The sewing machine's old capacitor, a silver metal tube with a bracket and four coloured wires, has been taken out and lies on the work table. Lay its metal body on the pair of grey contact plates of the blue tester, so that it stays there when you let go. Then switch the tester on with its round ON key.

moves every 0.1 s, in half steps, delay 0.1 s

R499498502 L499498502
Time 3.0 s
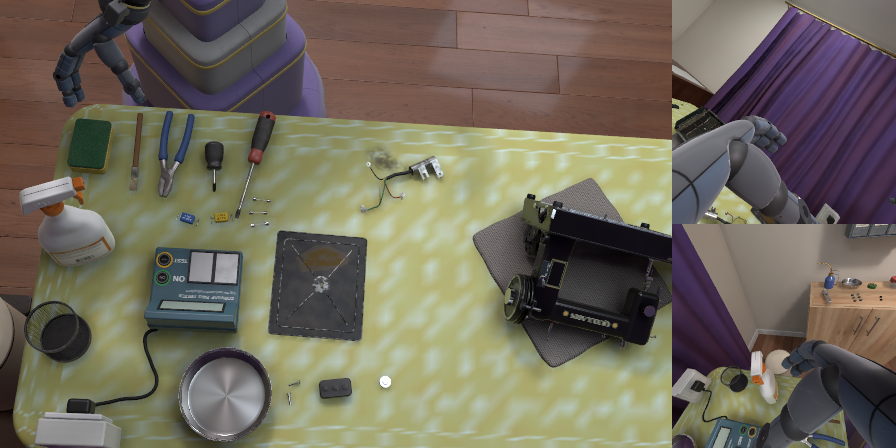C570 R441731379516575436407534516083t517489604i526592607m507592607e397656395 L548744456427504431434523571083t517511604i526408607m507408607e562742575

Re510488503
Re520466510
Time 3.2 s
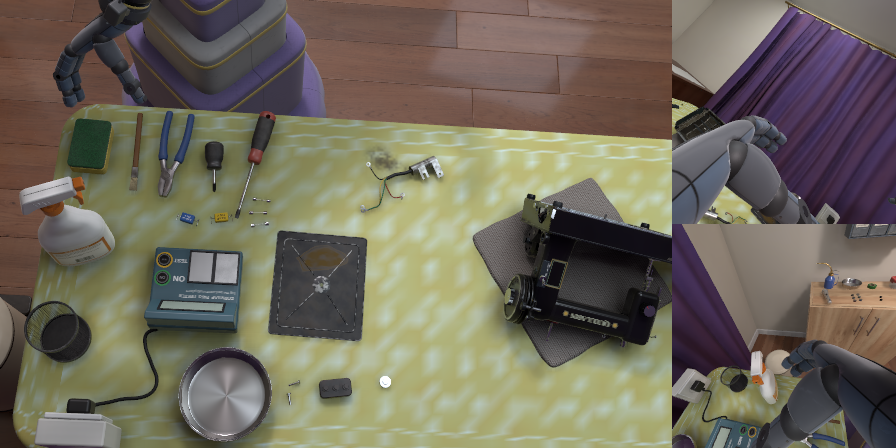C570 R441731379516575436407534516083t517489604i526592607m507592607e397656395 L548744456427504431434523571083t517511604i526408607m507408607e562742575

Re527456514
Re531456516
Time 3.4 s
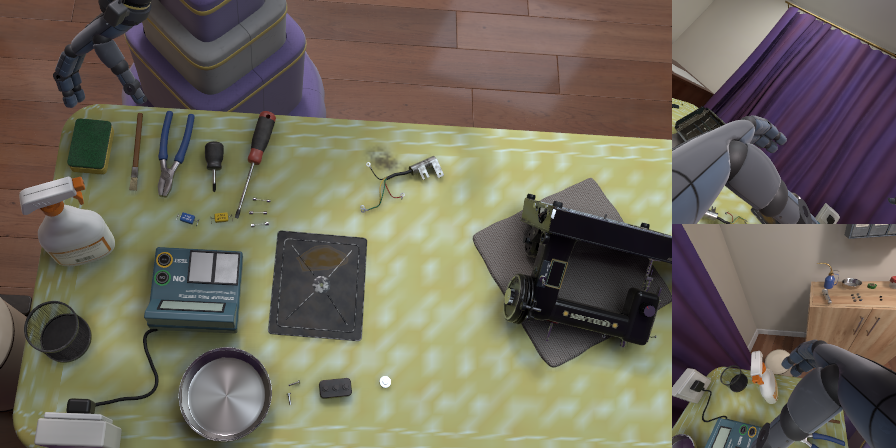C570 R441731379516575436407534516083t517489604i526592607m507592607e399652396 L548744456427504431434523571083t517511604i526408607m507408607e562742575

Re534456519
Re537454522
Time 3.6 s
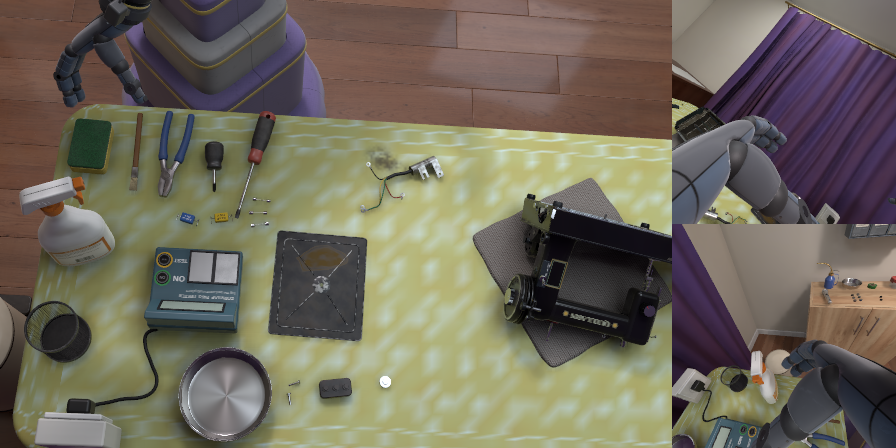C570 R441731379516575436407534516083t517489604i526592607m507592607e402648398 L548744456427504431434523571083t517511604i526408607m507408607e562742575

Rt500501500i500499500m500499500e539456522
R499498504501502498500t500511501i500488500m500488500 L505496506500498500500
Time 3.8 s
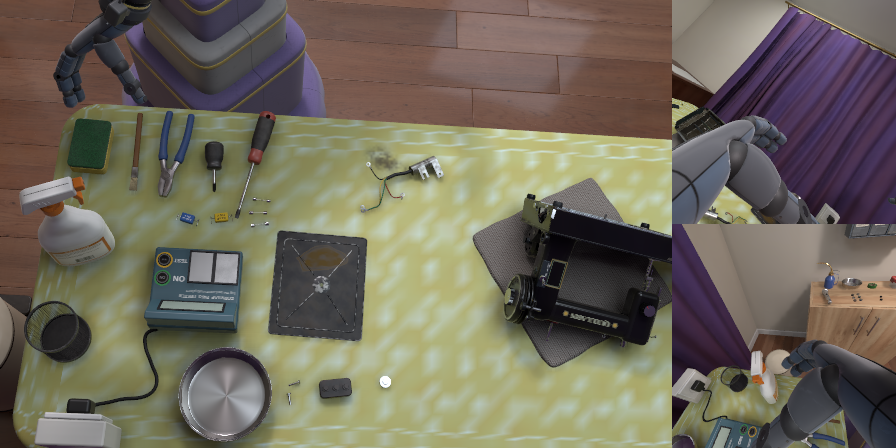C570 R441731379516575436407534516083t517489604i526592607m507592607e406643400 L548744456427504431434523571083t517511604i526408607m507408607e562742575

R501500504504506493500 L512498510500496500500
R501502502507510490500t500515501i500489500m500489500e471518491 L524498518500492500500
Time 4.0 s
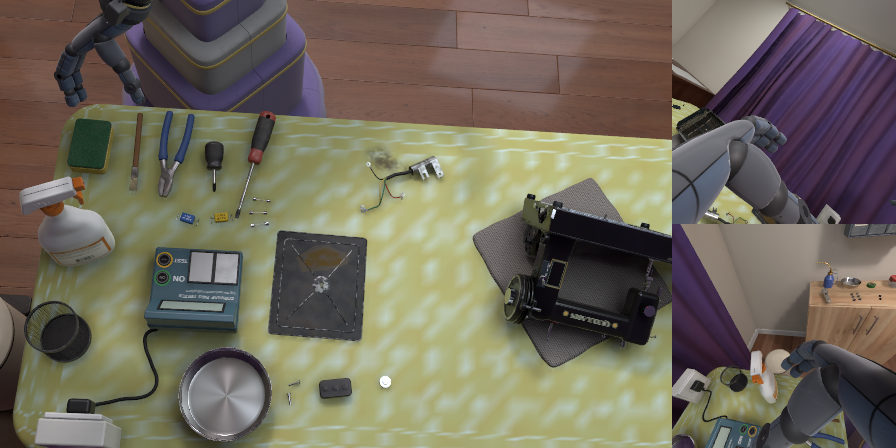C570 R441731380516575436408535518076t517495605i526586607m507586607e409640402 L550744456428504431433523571083t517511604i526408607m507408607e562742575

R503502503508512486500t500513500i500489500m500489500e458532485 L538498526500486500500
R503504505510516482500t500513500i500488500m500488500 L549498532500482500500
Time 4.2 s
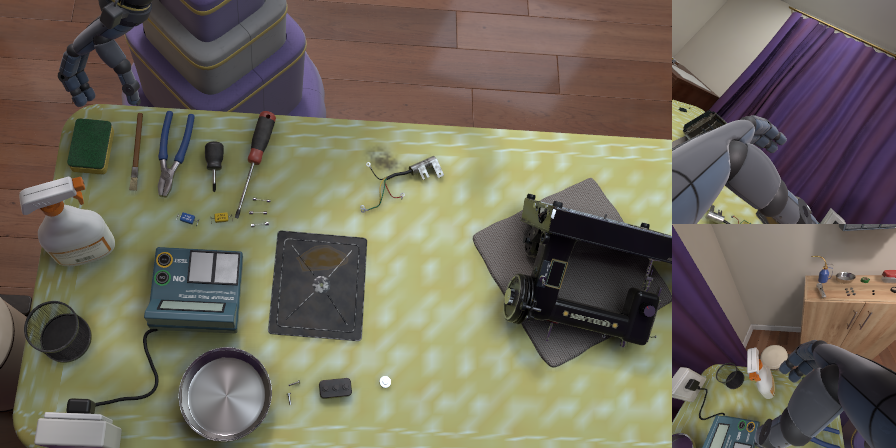C570 R442732380517576437411539523062t517502606i526580607m507580607e406641401 L553744458431504428430523568083t517511604i526408607m507408607e561742577

R502506507513522479500t500511500i500488500m500488500e458526494 L556498536500480500500
R504508507513524477500t500505500i500495500m500495500 L556498536498480499500
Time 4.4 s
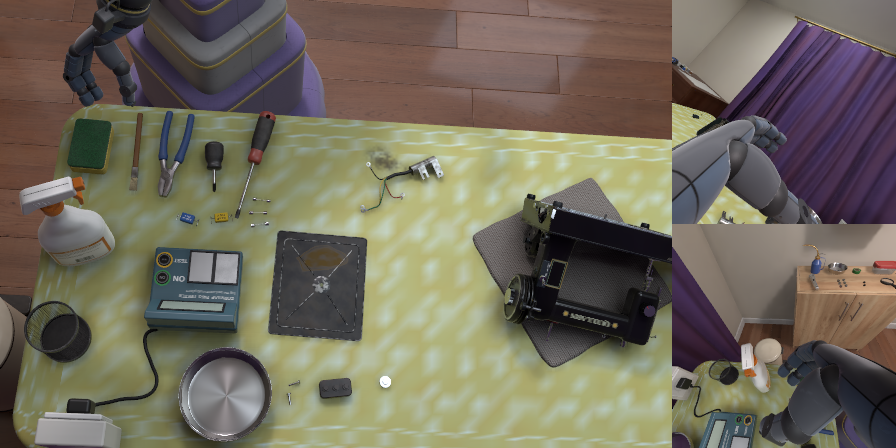C570 R442733380519577439416544530046t517510606i526572607m507572607e401645400 L559744462436504423426522563083t517511604i526408607m507408607e559741581

R502508507515524477500t500503500i500495500m500495500 L551498532498482499500
R500510506515526477500t500499500i500499500m500499500 L541498525500486500500
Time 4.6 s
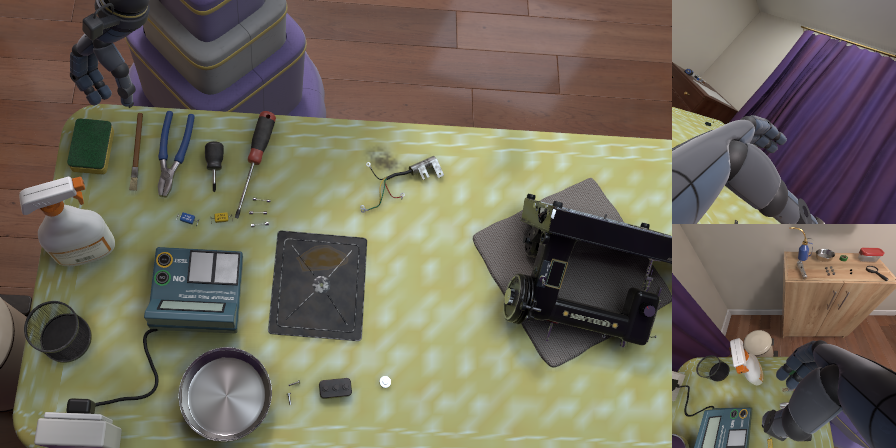C570 R443734381520579442423549541039t517513606i526568607m507568607e396648399 L566744465442504419421523557083t517511604i526408607m507408607e557741584

R498512506515526477500t500509499i500492498m500495499 L528498519500490500500
R498512506515526477500t500501500i500498500m500499500 L515498511500494500500
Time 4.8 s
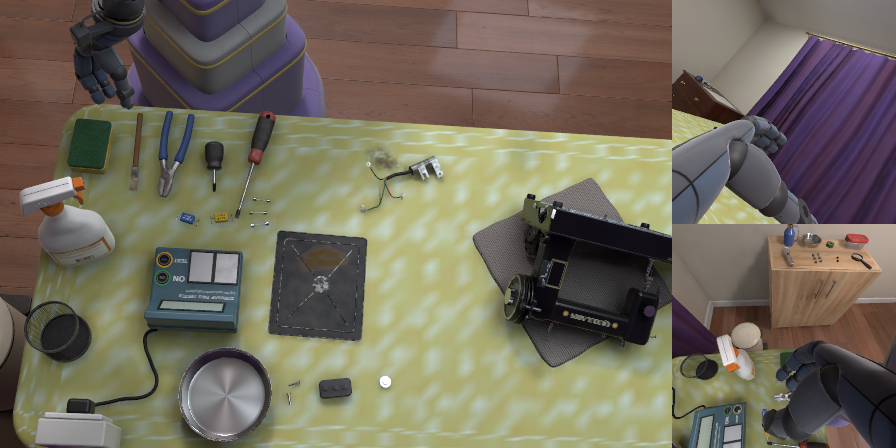C570 R443735382521581445432553551038t517514606i526567607m507567607e392651399 L570744468446504416419523553083t517511604i526408607m507408607e556741586

R498512506517526480500t501515497i500489497m500493498
R498512506517526480500t500498500i500501500m500501500 L499496502
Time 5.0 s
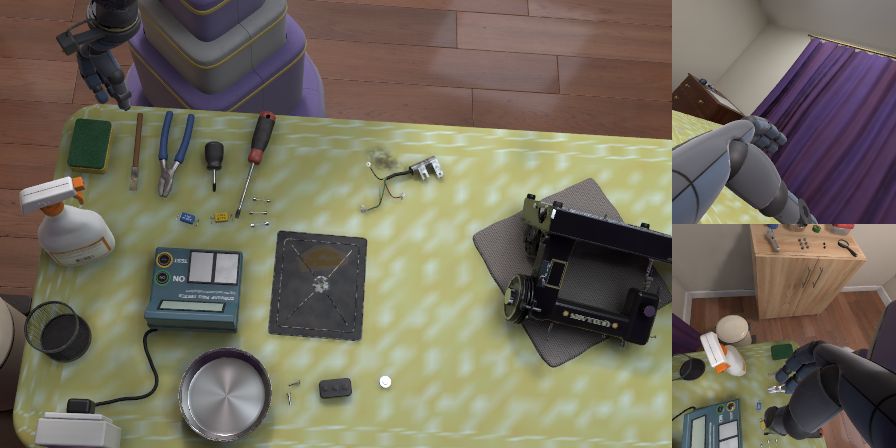C570 R443737382523582448442555561031t517518605i526564606m507564606e387654399 L571744468448504415418523552083t517511604i526408607m507408607e555741587

R498514508515526477500
R496514507515526477500i500504501m500504501
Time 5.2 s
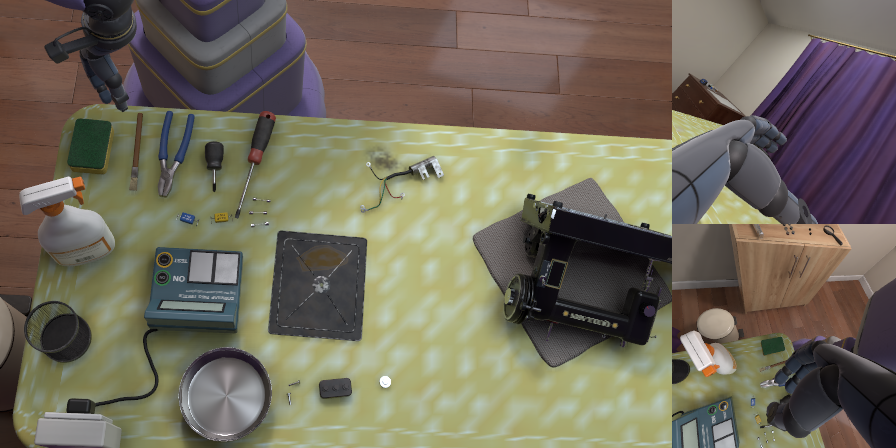C570 R443739383524584451453555570025t517521605i526562606m507562606e383658399 L571744468448504415418523552083t517511604i526408607m507408607e555741587

R498514506515526479500
R500516506517526480500
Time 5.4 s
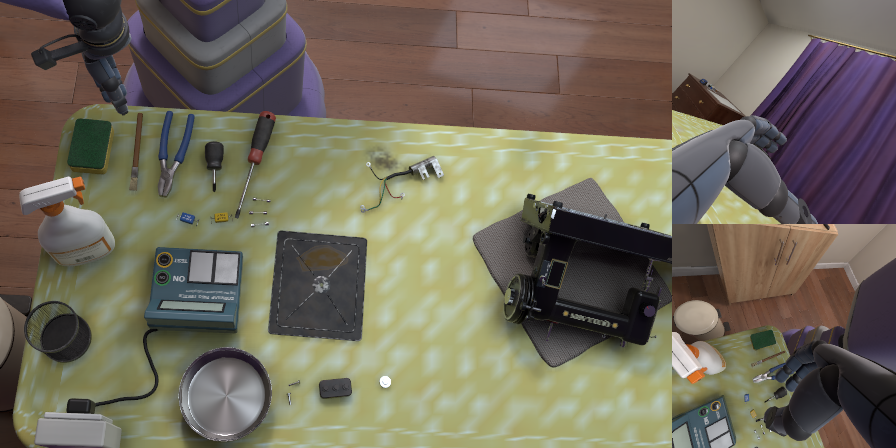C570 R443741384527584453465554577032t517517605i526564606m507564606e378664400 L571744468448504415418523552083t517511604i526408607m507408607e555741587

R500518506515526479500
R500518506515526479500e460558515
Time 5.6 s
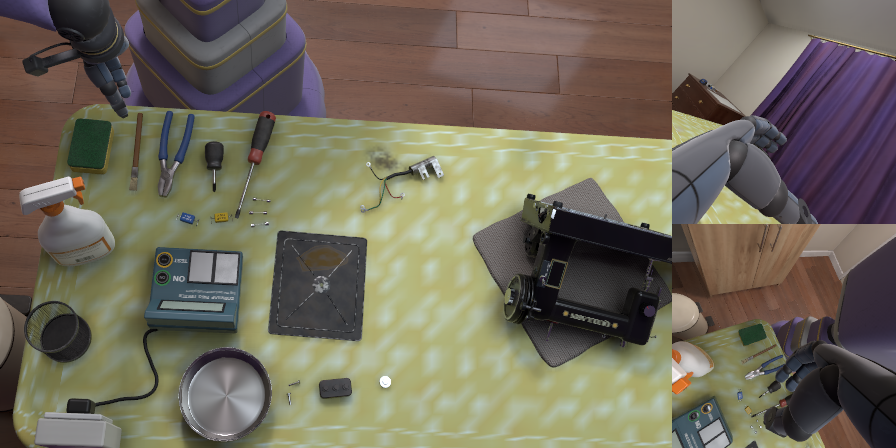C570 R444743384529585456478551583033t517516605i526565606m507565606e374669401 L571744468448504415418523552083t517511604i526408607m507408607e555741587

R502518507515526477500e470534516
R504518507515526477500e483502514
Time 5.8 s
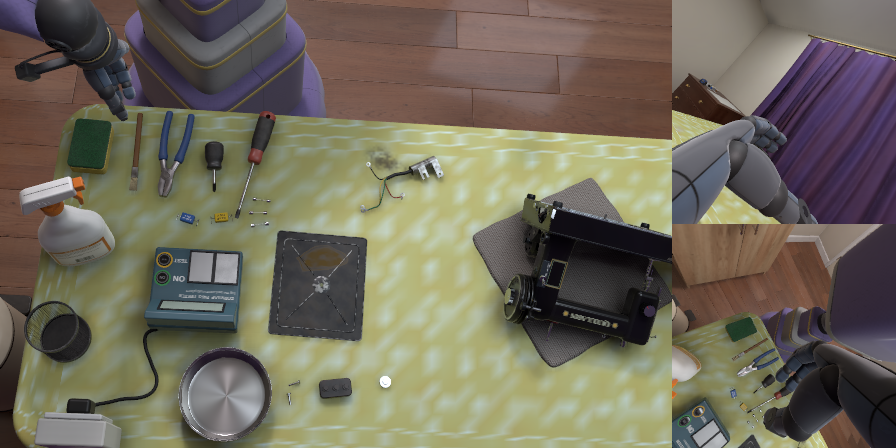C570 R444745385532585458490547588033t517516605i526565606m507565606e370676403 L571744468448504415418523552083t517511604i526408607m507408607e555741587

R504518507515526479500
R508518507515528479500
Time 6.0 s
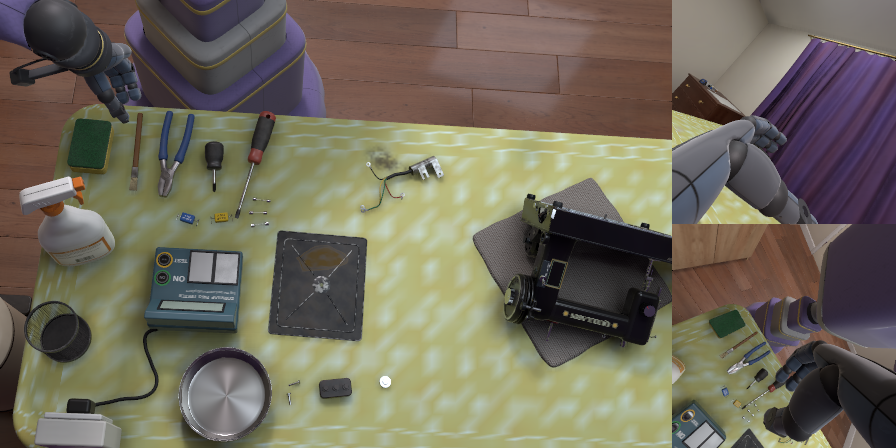C570 R445747385535585459503542591033t517516605i526565606m507565606e368677404 L571744468448504415418523552083t517511604i526408607m507408607e555741587

R511518505513526479500
R513520506513526479500
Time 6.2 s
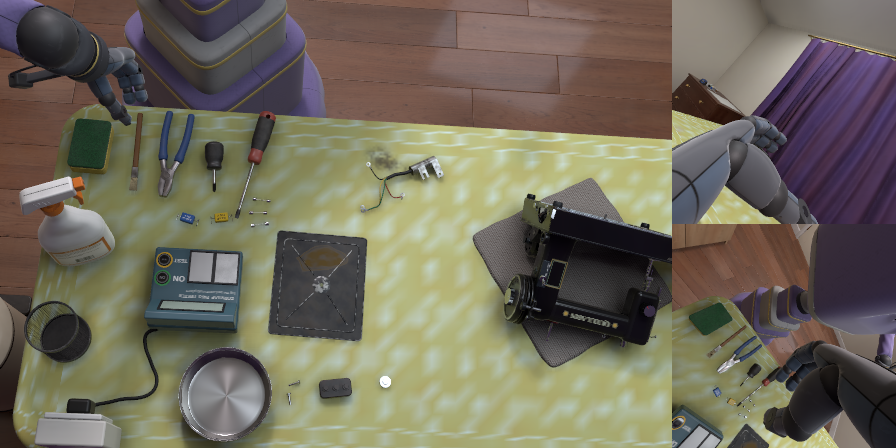C570 R447750386537584460516536592033t517516605i526565606m507565606e367675405 L571744468448504415418523552083t517511604i526408607m507408607e555741587

R515520507513526477500
R517518507513526477500
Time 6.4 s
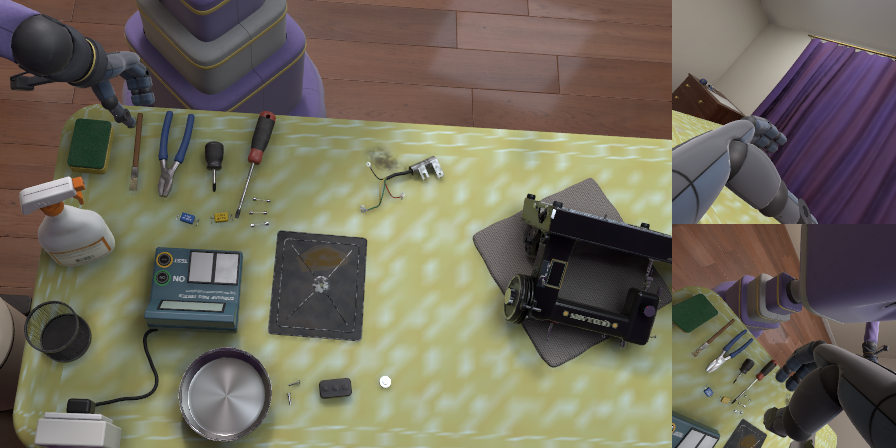C570 R448752386540583461528530591033t517516605i526565606m507565606e367675406 L571744468448504415418523552083t517511604i526408607m507408607e555741587

R519518506513528479500
R524518505515528479500
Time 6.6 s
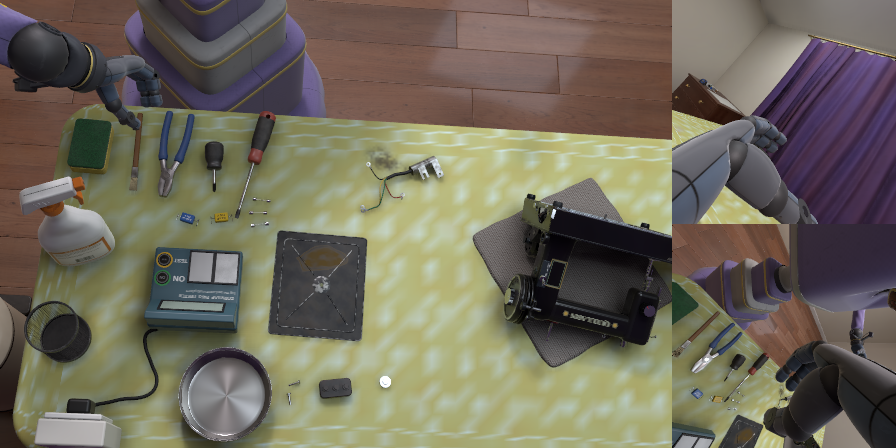C570 R450754387543581461540522589033t517516605i526565606m507565606e366676406 L571744468448504415418523552083t517511604i526408607m507408607e555741587

R525518506515528479500
R528516504513528479500
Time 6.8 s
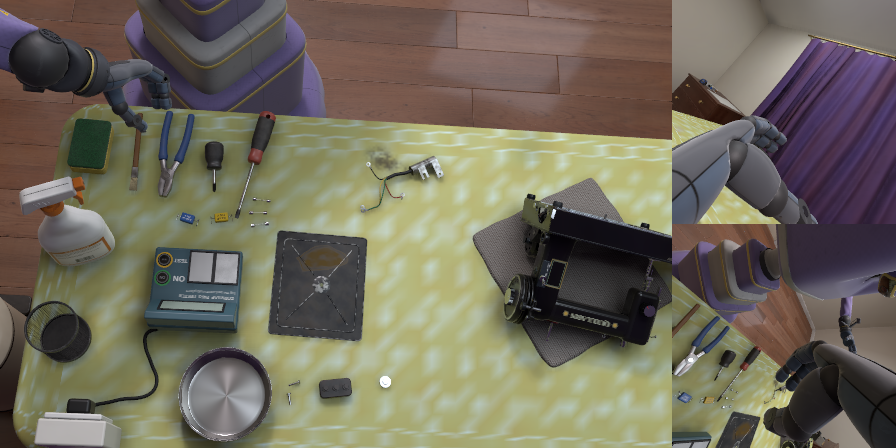C570 R454757387545580461551513585033t517516605i526565606m507565606e366678406 L571744468448504415418523552083t517511604i526408607m507408607e555741587

R530516505513528479500
R532516504514528481500
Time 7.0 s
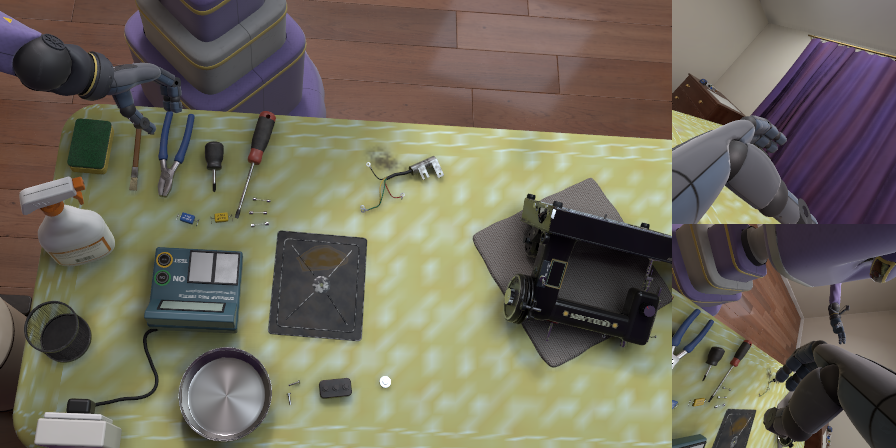C570 R457759387547579460561505579033t517516605i526565606m507565606e366682406 L571744468448504415418523552083t517511604i526408607m507408607e555741587

R535516502514528481500
R537516503514528481500
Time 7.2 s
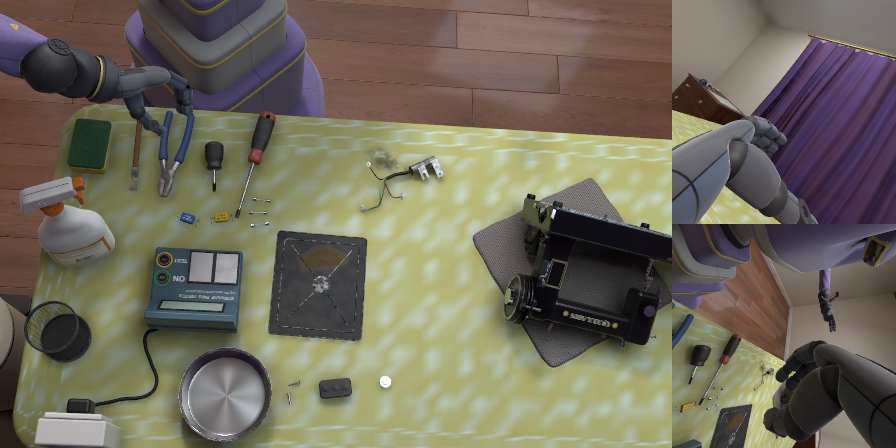C570 R461760387548578459569496572033t517516605i526565606m507565606e366686405 L571744468448504415418523552083t517511604i526408607m507408607e555741587

R539514501516528482500
R537512501515528484500
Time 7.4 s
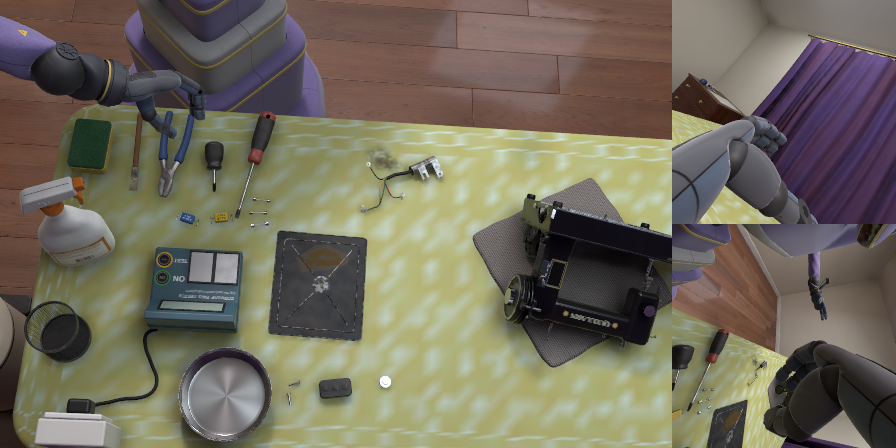C570 R465762387549577458576486564033t517516605i526565606m507565606e366691405 L571744468448504415418523552083t517511604i526408607m507408607e555741587

R537510501515528486500
R535508502512524487500
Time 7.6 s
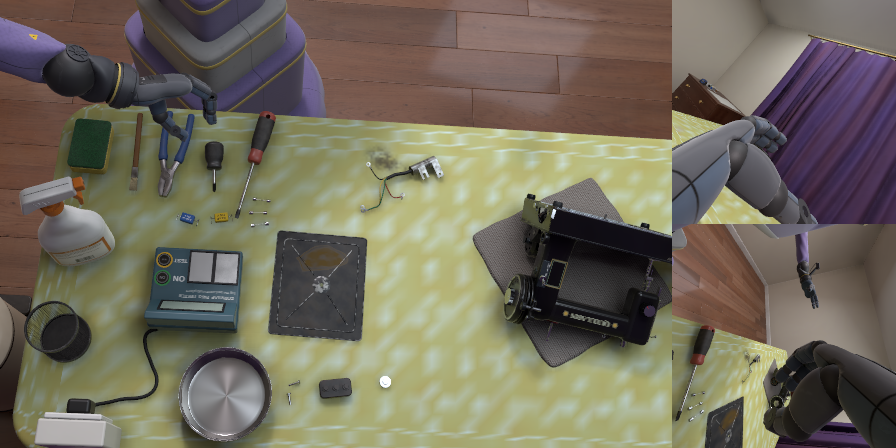C570 R469764387549577458581478554033t517516605i526565606m507565606e367697405 L571744468448504415418523552083t517511604i526408607m507408607e555741587

R529504502509518490500
R521504500508514494500e522504484
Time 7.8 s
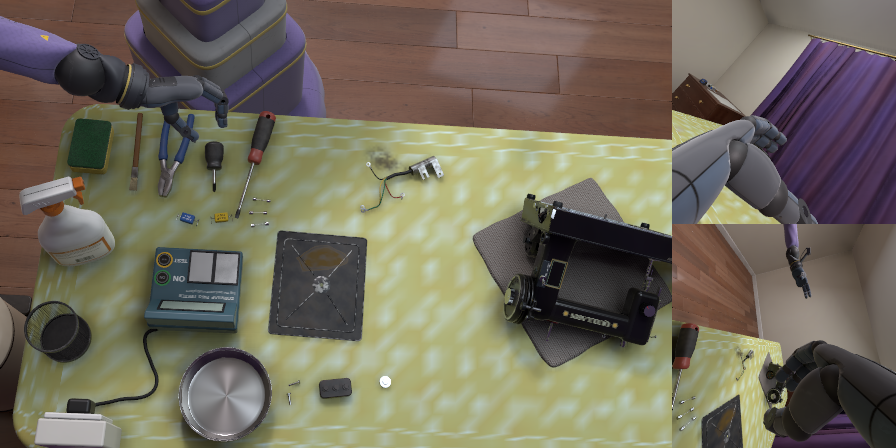C570 R473765387549576458584472546033t517516605i526565606m507565606e369701404 L571744468448504415418523552083t517511604i526408607m507408607e555741587

R519502499507512496500e520498483
R518502501506512494500e519504487
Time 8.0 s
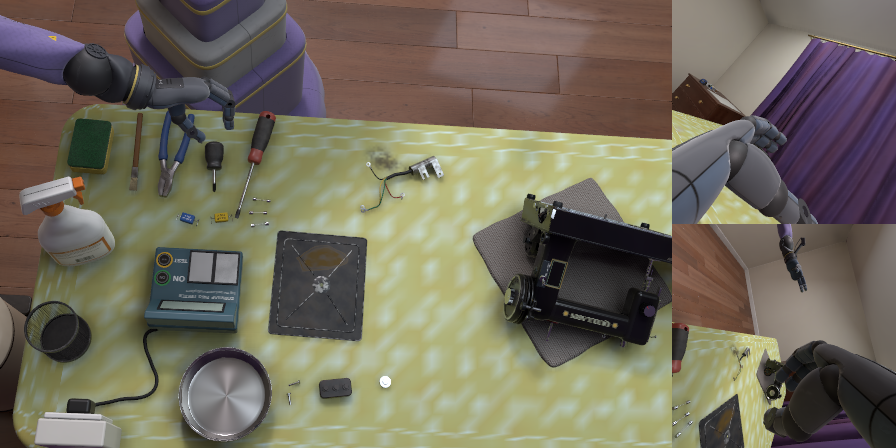C570 R476766387548577457586469541033t517516605i526565606m507565606e371701402 L571744468448504415418523552083t517511604i526408607m507408607e555741587

R525506501509516492500e522516488
R537508501515524492500
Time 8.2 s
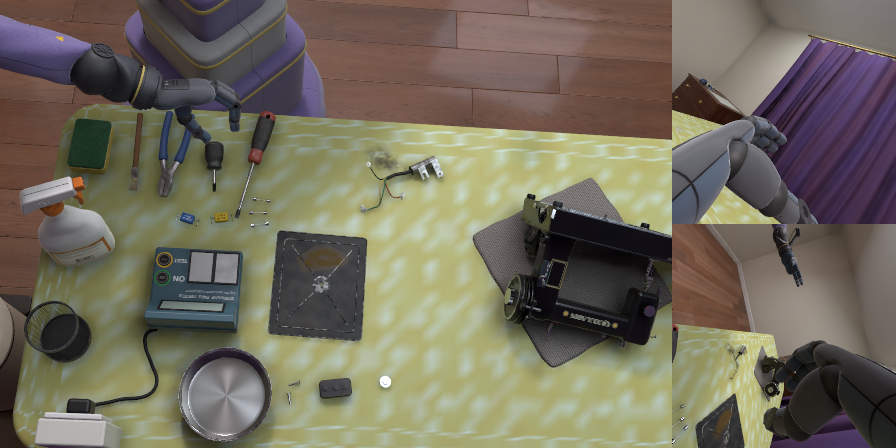C570 R478766387548577457587466536033t517516605i526565606m507565606e373702401 L571744468448504415418523552083t517511604i526408607m507408607e555741587

R548510500517528493500
R552510499519530491500
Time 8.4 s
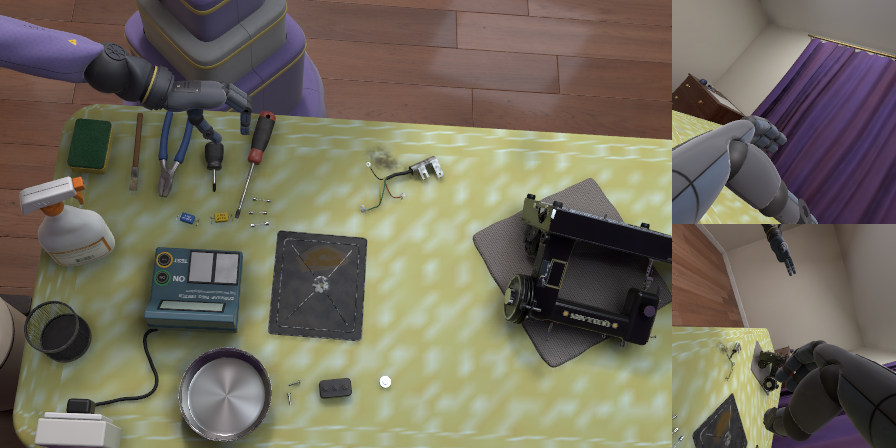C570 R483768387546578458589461525033t517516605i526565606m507565606e376704399 L571744468448504415418523552083t517511604i526408607m507408607e555741587

R554510502519532491500
R556508502519532493500
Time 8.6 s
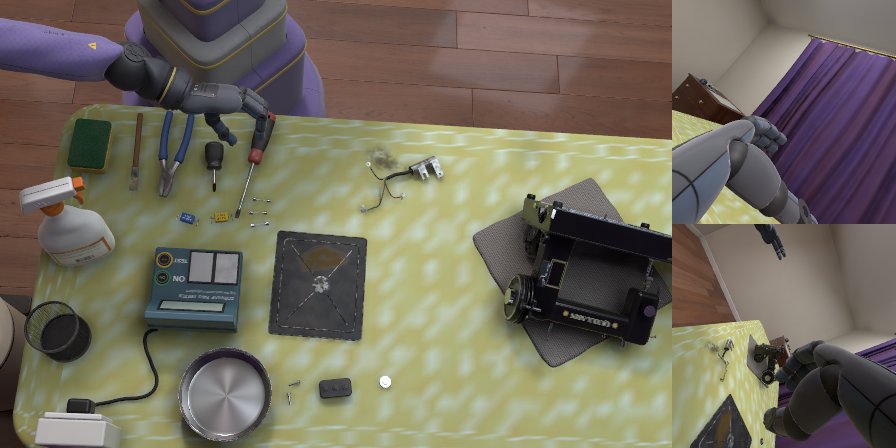C570 R489769386543580459590457511033t517516605i526565606m507565606e381708397 L571744468448504415418523552083t517511604i526408607m507408607e555741587

R556506500521530494500
R558504501521530494500
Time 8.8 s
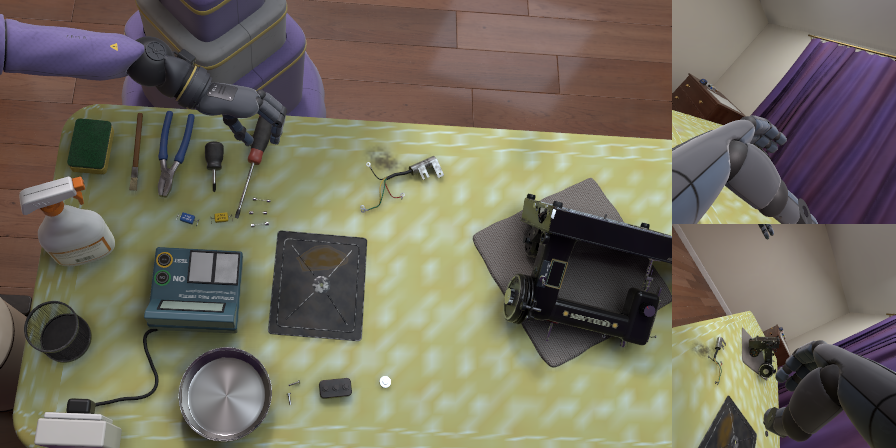C570 R496770386540582460589455497033t517516605i526565606m507565606e387712396 L571744468448504415418523552083t517511604i526408607m507408607e555741587

R560502503520530496500
R559502505520530498500
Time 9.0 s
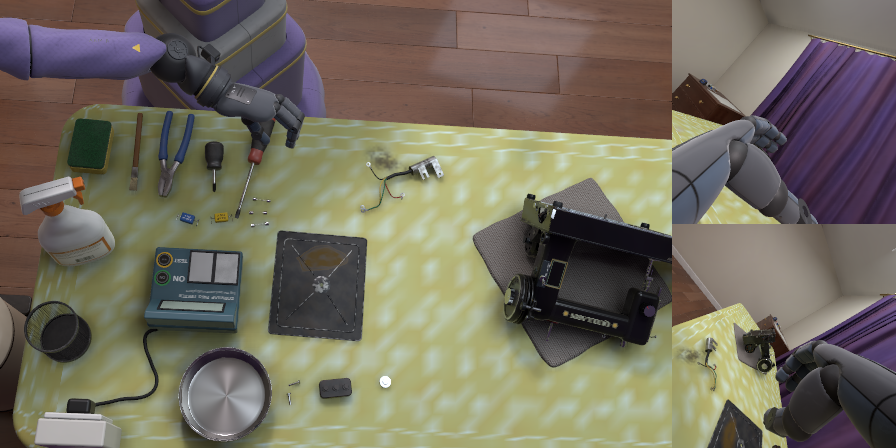C570 R502771386538585462587454483033t517516605i526565606m507565606e394716394 L571744468448504415418523552083t517511604i526408607m507408607e555741587

R561500506520532498500e575526493
R561498506520532498500
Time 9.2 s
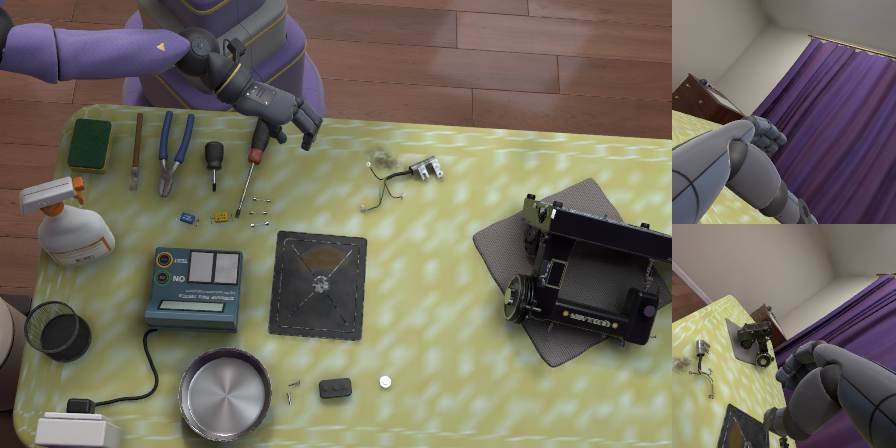C570 R509772387534587465584455469033t517516605i526565606m507565606e401720394 L571744468448504415418523552083t517511604i526408607m507408607e555741587

R560496508519532499500
R560494510520532502500
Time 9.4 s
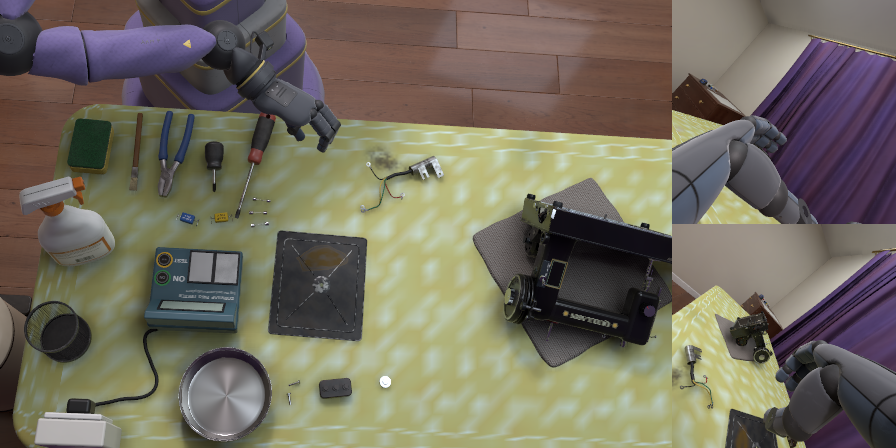C570 R516772387530590468579458456033t517516605i526565606m507565606e410723393 L571744468448504415418523552083t517511604i526408607m507408607e555741587

R562490510518532501500
R562490510518532501500
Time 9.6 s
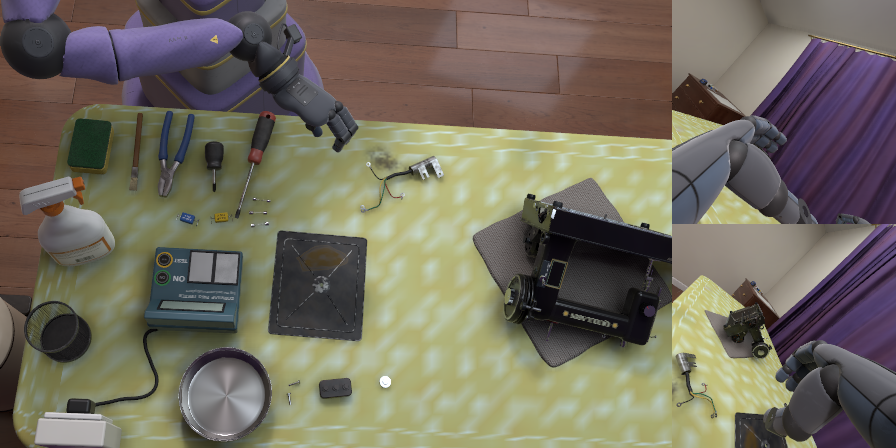C570 R523771389526593472573463443033t517516605i526565606m507565606e419725394 L571744469448504415418523552083t517511604i526408607m507408607e555741587

R559488512518532501500
R559484514516534501500e589506523
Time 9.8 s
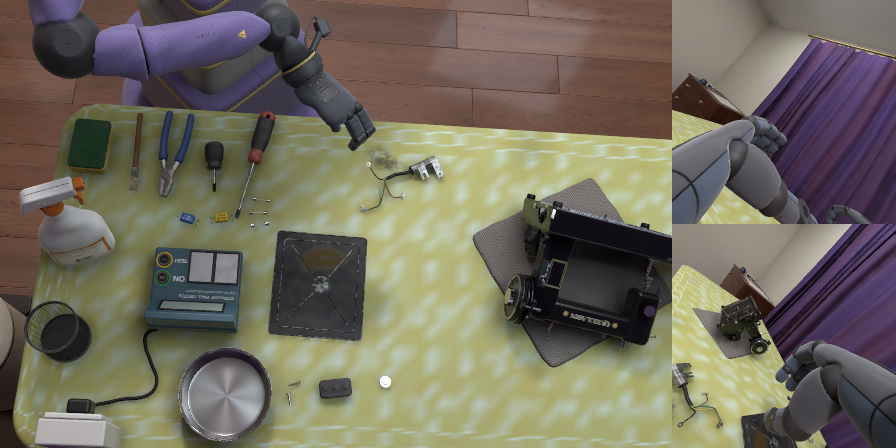C570 R530771390522595476566468432033t517516605i526565606m507565606e428728396 L571744469448504415418523552083t517511604i526408607m507408607e555741587

R556484517516534503500e590500527 L498498501
R555484519516534503500e588498535
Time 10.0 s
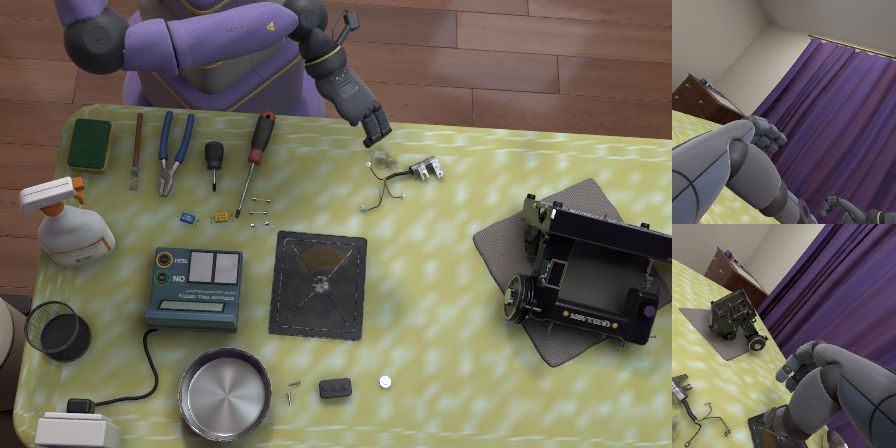C570 R536769391518596480557473422033t517516605i526565606m507565606e438729399 L571744469448504415418523552083t517511604i526408607m507408607e555741587

R552482520514534502500
R550482521514532502500
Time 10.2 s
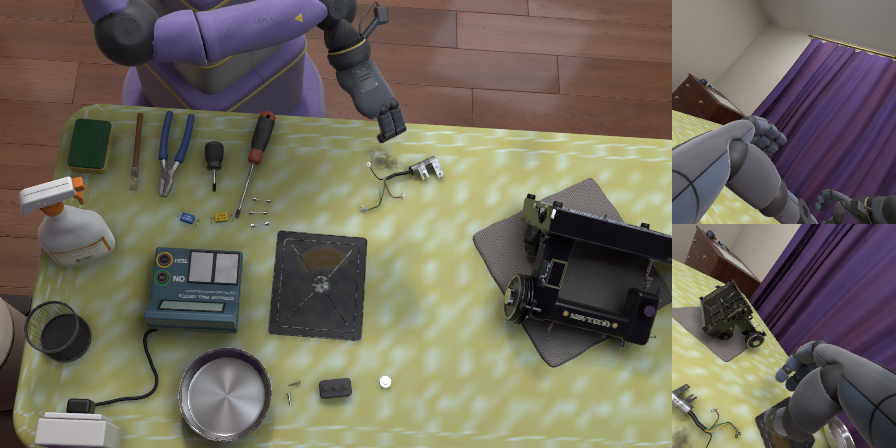C570 R543768394514598484546479414033t517516605i526565606m507565606e447728402 L572744469448504415418523552083t517511604i526408607m507408607e555741587

R548480521515532500500
R546482522515534500500
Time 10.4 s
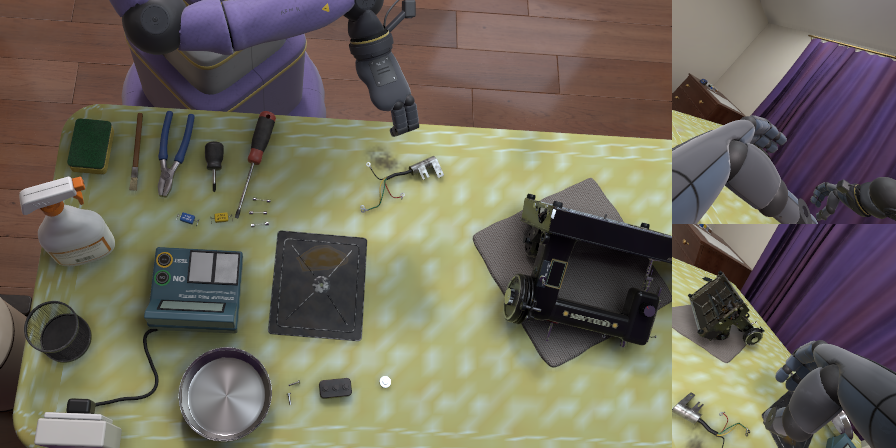C570 R548766396512599488535485408033t517516605i526565606m507565606e456728407 L572744469448504415418523552083t517511604i526408607m507408607e555741587

R539484522515532500500
R530484518513526500500e556474536
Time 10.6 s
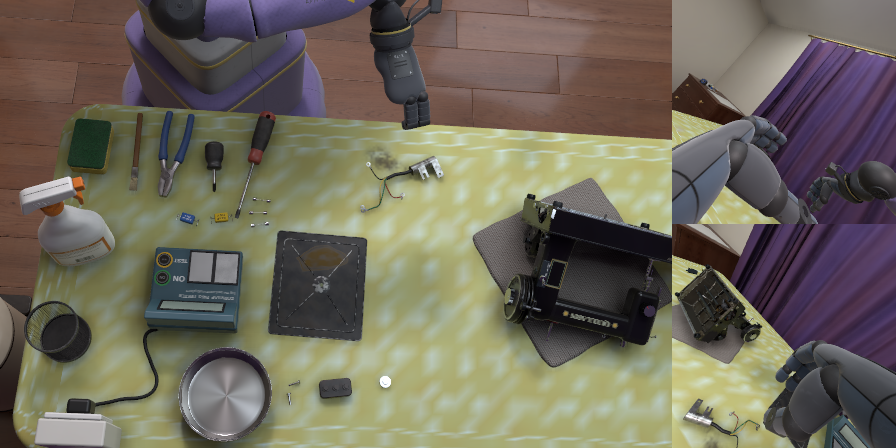C570 R553764399510599493523491403033t517516605i526565606m507565606e465726413 L572744469448504415418523552083t517511604i526408607m507408607e555741587

R521488513509522498500e543470523
R514490508505516497500e533474516
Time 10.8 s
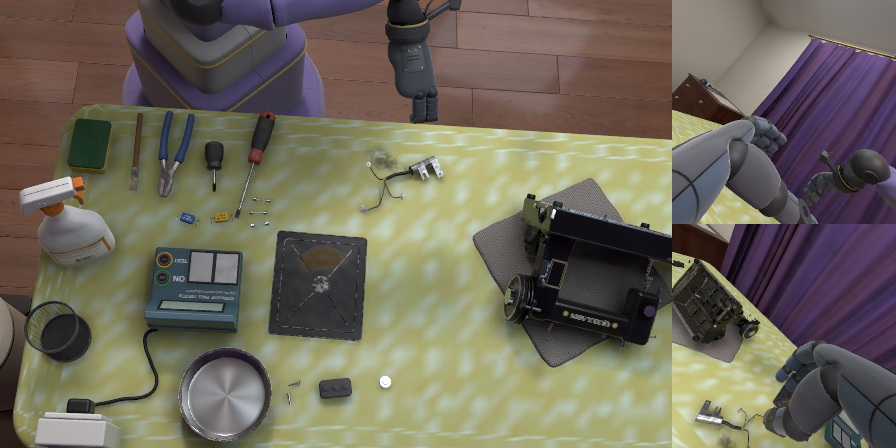C570 R557763400510599496514495401033t517516605i526565606m507565606e471724417 L572744469448504415418523552083t517511604i526408607m507408607e555741587

R508492507504510499500
hold
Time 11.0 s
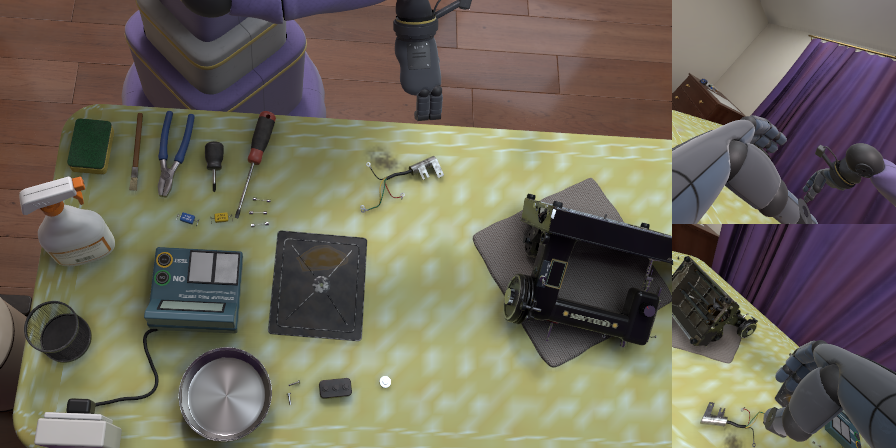C570 R559762401510599498508497400033t517516605i526565606m507565606e474721418 L572744469448504415418523552083t517511604i526408607m507408607e555741587

hold
hold
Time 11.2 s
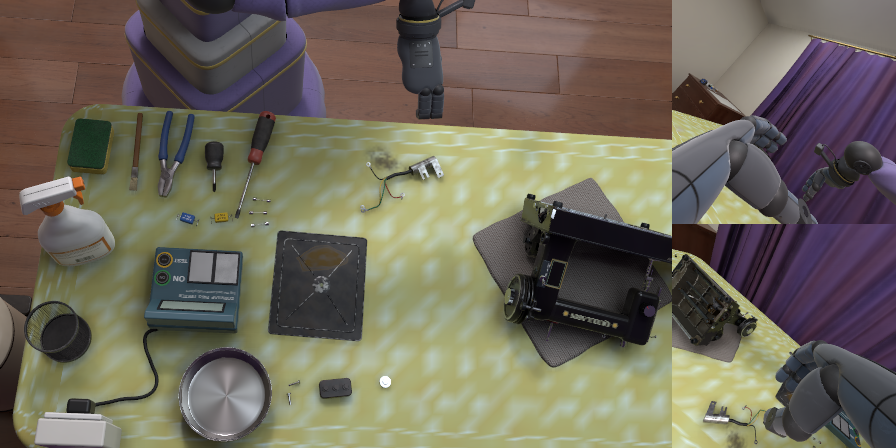C570 R559762402510600499507498400033t517516605i526565606m507565606e475720419 L572744469448504415418523552083t517511604i526408607m507408607e555741587

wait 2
R494494500 L496494501
L494494500
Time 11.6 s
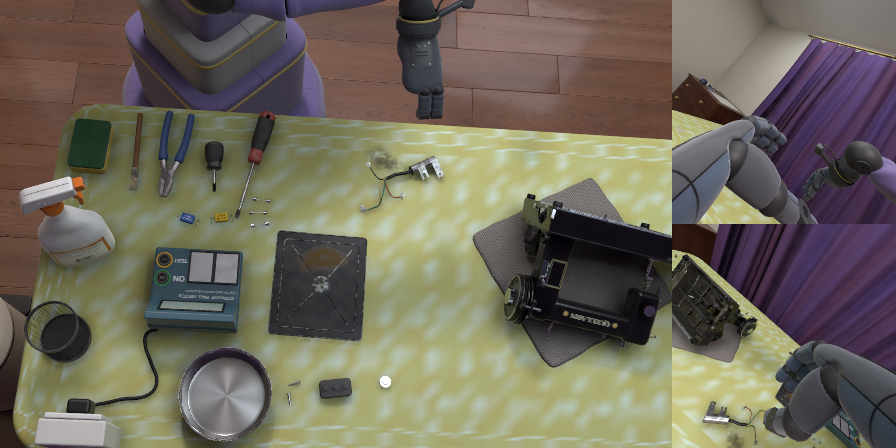C570 R559762402510600498507498400033t517516605i526565606m507565606e475720419 L572744469448504415418523552083t517511604i526408607m507408607e555741587

hold
hold
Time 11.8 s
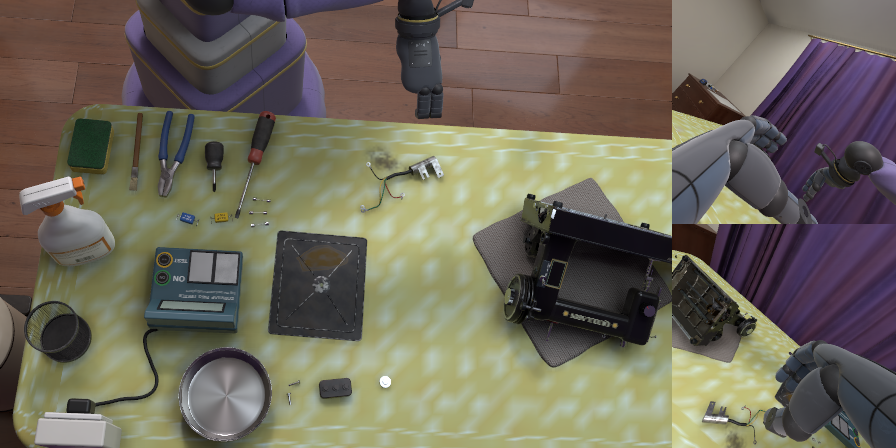C570 R558762402510600498507498400033t517516605i526565606m507565606e475720419 L571744469448504415418523552083t517511604i526408607m507408607e555741588

hold
R498500501 L498498499
R498508501e502520507 L498506499e505508497
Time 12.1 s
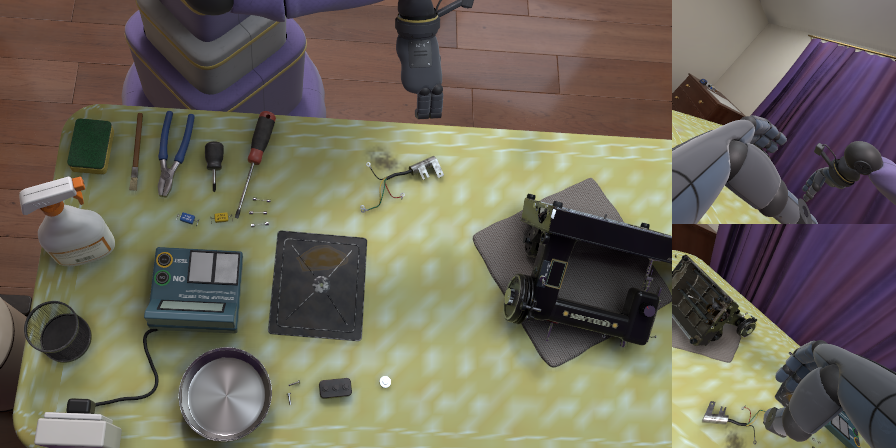C570 R558762402510600499507498400033t517516605i526565606m507565606e475720419 L571744469448504415418523552083t517511604i526408607m507408607e555741588

R496520501e501542511 L496520499e507518498
R496534501e501558511 L496532499e509528498
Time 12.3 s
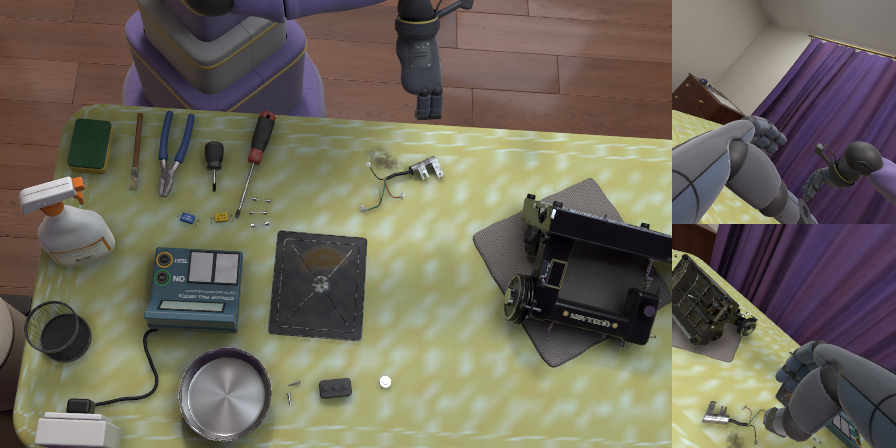C570 R558764402510600499507498400033t517516605i526565606m507565606e475722419 L571745469448504415418523552083t517511604i526408607m507408607e555742587

R498540499e502564513 L498540501e509534498
R498550501e502568515 L498550501e507538498
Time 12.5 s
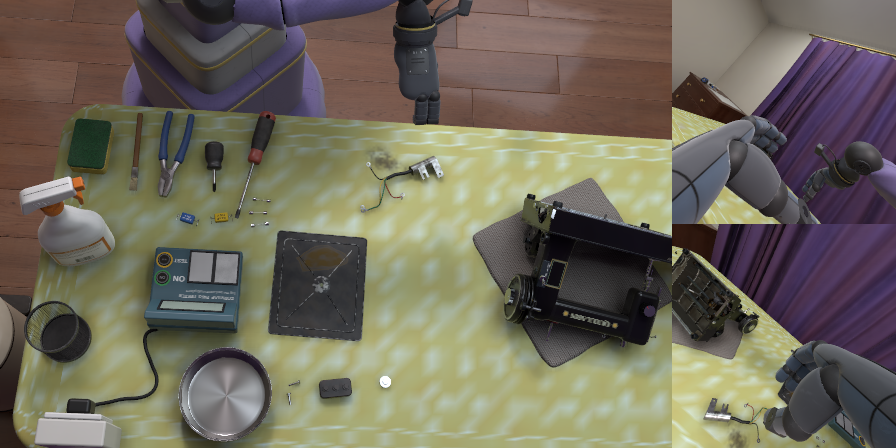C570 R558768402510600499507498400033t517516605i526565606m507565606e475728421 L571750468448504415418523552083t517511604i526408607m507408607e556745587

R498546501500500500500e503560509 L498544501e507538498
R496542499e503556505 L498540499e507538498
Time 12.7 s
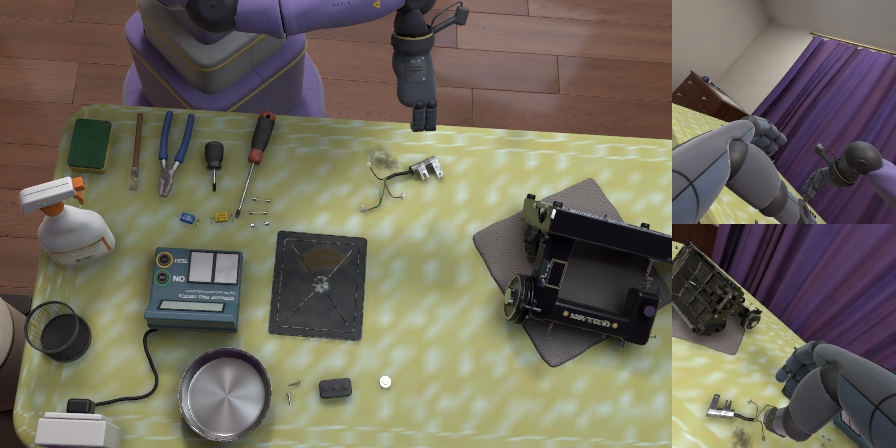C570 R559774402510600499507498400033t517516605i526565606m507565606e475736422 L571756469447504415418522552083t517511604i526408607m507408607e556749587

R496540501e503556505 L496540499e507536498
R498536501e505552506 L496536499e507536498
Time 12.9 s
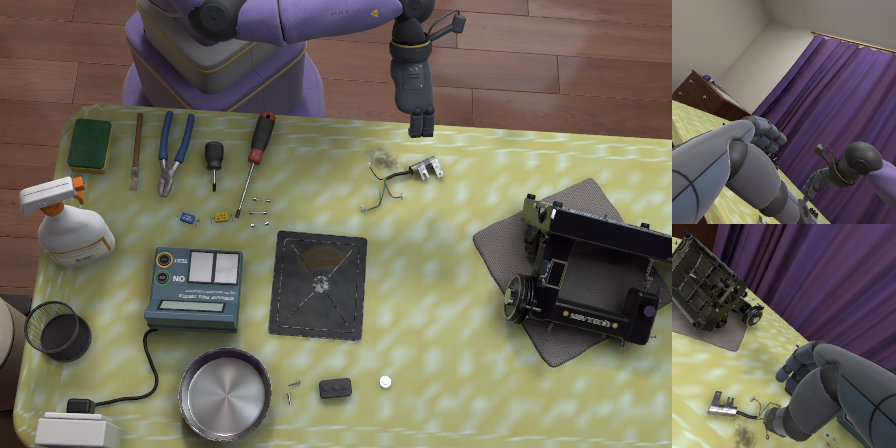C570 R558779401510600499507498400033t517516605i526565606m507565606e475742423 L571761468448504415418523552083t517511604i526408607m507408607e557753587

R498534501e505550504 L498534501500500500500e506534500
R498534501e505550504 L498534501e506534500
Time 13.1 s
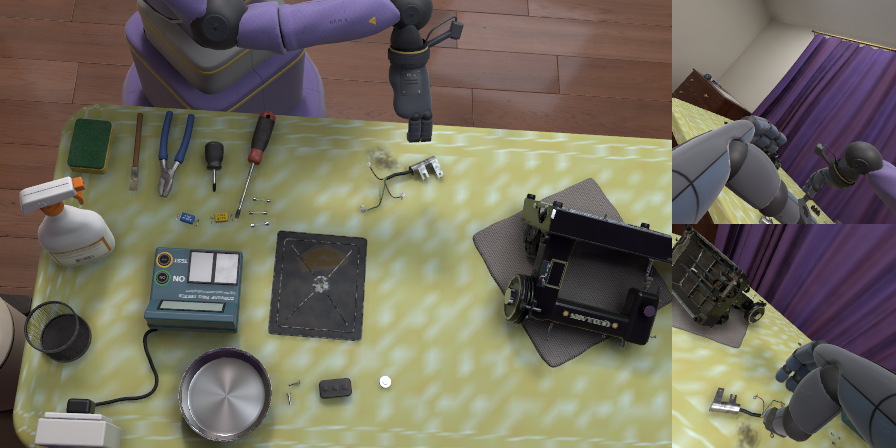C570 R559783402510600499507498400033t517516605i526565606m507565606e475748423 L571765468448504415418523552083t517511604i526408607m507408607e557757587

R498536501e505552504 L498534499e507536498
R498536499e505552504 L498534499e507536498
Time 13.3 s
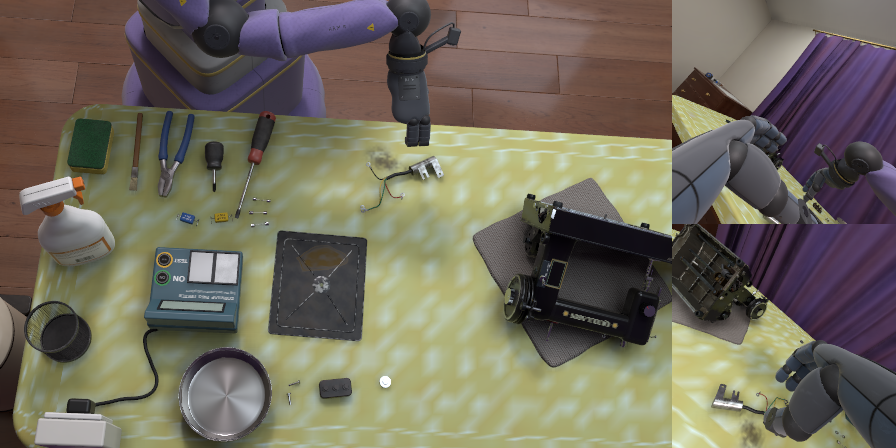C570 R559787402510600499507498400033t517516605i526565606m507565606e476754423 L571769468448504415418522552083t517511604i526408607m507408607e558761587

R496538499e505554506 L496538501e507536498
R496536501e505554506 L496536501e506534500
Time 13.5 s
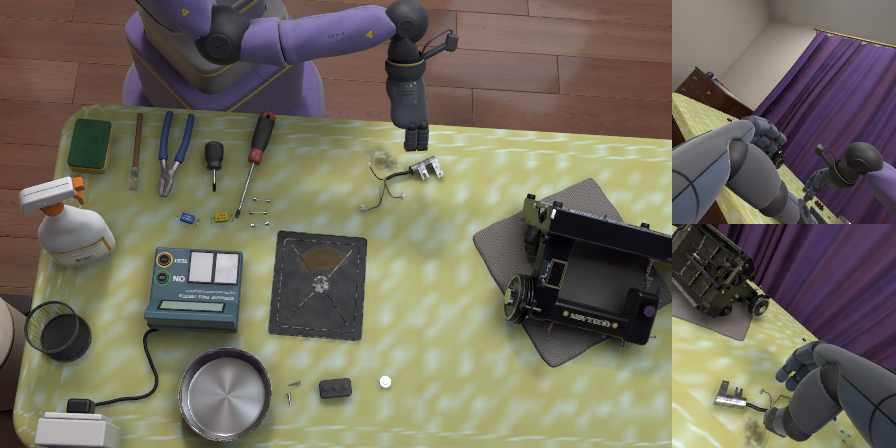C570 R559792401510600499507498400033t517516605i526565606m507565606e476760424 L571773468448504415418522552083t517511604i526408607m507408607e558765587

R496536501e506554508 L496536501e507536498
R498534501500500500500e506554508 L498534501e507534498
